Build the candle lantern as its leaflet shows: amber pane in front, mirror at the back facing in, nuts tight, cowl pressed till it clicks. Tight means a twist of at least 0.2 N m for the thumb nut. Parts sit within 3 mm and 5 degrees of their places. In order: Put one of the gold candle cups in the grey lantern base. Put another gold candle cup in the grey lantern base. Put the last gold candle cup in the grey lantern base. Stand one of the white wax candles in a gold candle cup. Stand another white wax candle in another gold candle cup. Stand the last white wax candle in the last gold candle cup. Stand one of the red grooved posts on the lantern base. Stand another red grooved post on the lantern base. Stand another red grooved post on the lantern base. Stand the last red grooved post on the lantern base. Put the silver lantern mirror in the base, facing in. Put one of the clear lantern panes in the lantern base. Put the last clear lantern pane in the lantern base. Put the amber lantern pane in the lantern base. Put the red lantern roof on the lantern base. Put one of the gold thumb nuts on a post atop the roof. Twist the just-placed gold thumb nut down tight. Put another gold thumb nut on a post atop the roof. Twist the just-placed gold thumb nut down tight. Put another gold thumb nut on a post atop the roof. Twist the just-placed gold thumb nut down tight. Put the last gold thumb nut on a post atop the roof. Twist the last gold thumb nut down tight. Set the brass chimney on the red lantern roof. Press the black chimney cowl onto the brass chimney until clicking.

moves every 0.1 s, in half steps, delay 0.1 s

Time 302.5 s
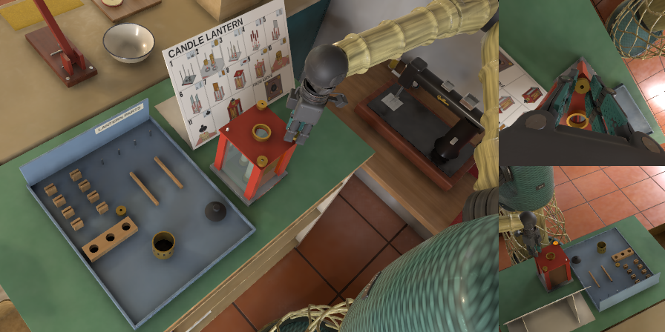C558 R562715405501600500474500403022e670646457

R497500497500602500500e498496500
R497500497500602500496
R497500497500600500500e498496500
R497500497500600500500
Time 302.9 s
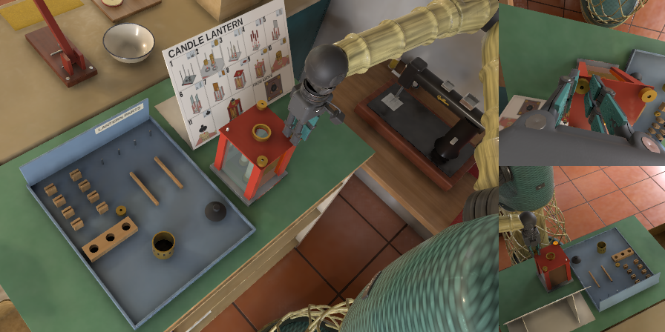C558 R563715405501600500410500456021e670645457

R497500497500602500500e500498500
R497500497502602500500
R497500497502602500500e500500502
R497500497500600502500
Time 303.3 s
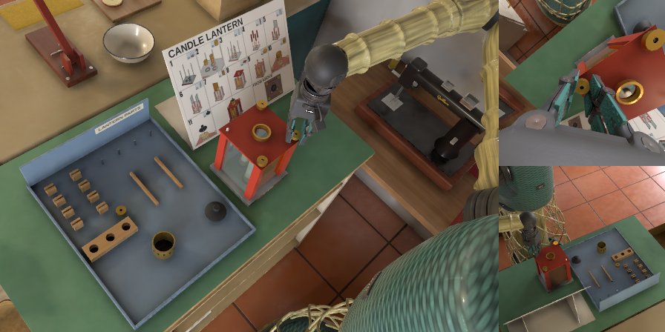C558 R563715405501600500403501523021e669644457

R497500497500600502500
R497500497500602500500e500494500
R497500497500602500500
R497500497500602502500e500498498
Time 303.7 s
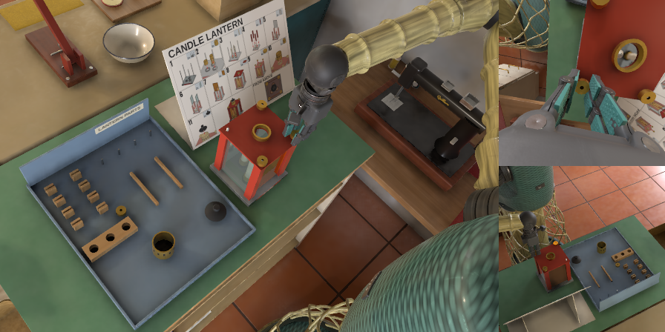C558 R563715405501600500446500584021e669643457

R496500499500602502500
R496500499500602500500e500502502
R496500499500602500500
R496500499500602502500
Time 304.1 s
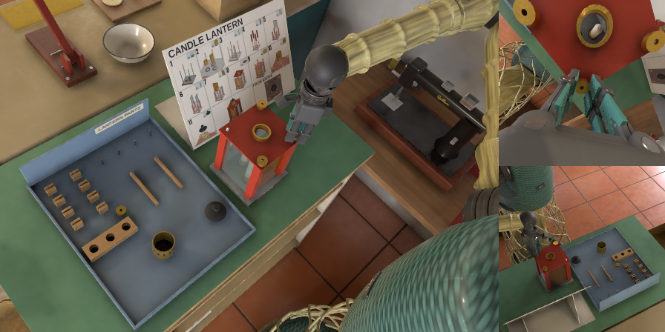C558 R563715405501600500531500595021e669642457

R496500499500600502500e500496498
R496500499500600500500
R496500499500602500500e498498500
R496500499500602500500
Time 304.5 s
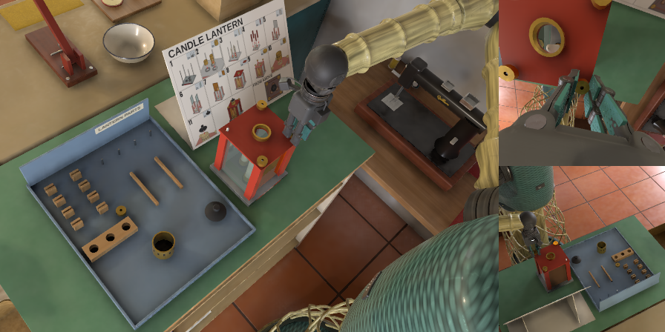C558 R563715405501600500588499547021e669641456

R496500499502602500500e500500502
R497500497502602500500
R496500499500556502512
R496500499500472502500
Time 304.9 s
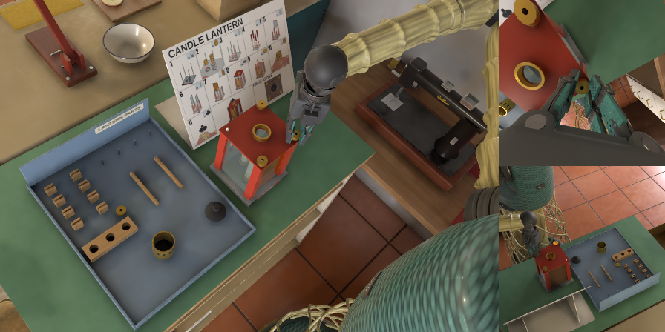C558 R563715405501600500598499480021e669641456

R499500498500416500500e500504500
R500500498500400500500
R500500498500398500500e501510502
R500498500500400500500
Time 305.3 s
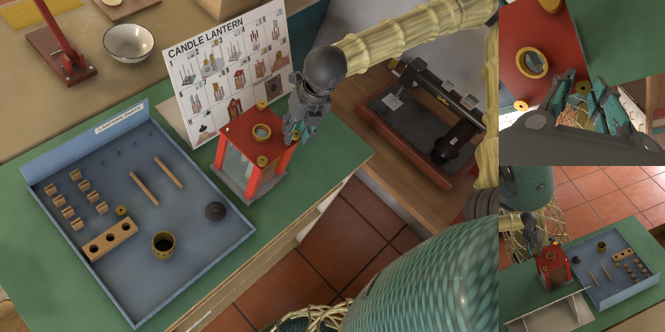C558 R562715404501600500597500525033e669641456

R500500500500400500500
R499500498500400500500e502504500
R499498498500398500500
R500500500500398500500e500504500
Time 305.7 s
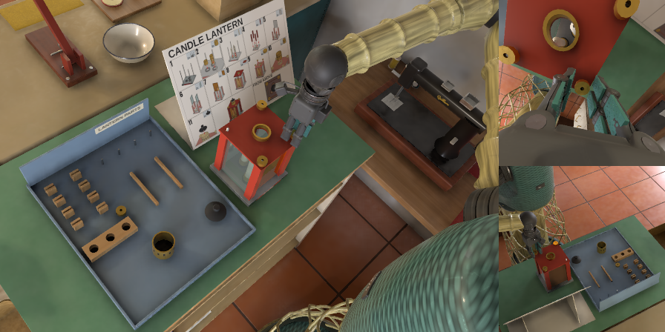C558 R562715404500600500551500586033e669642457

R500500500500400500500
R500500498500400500500e500506500
R499498498500398500500
R499500498500400500500e500508502
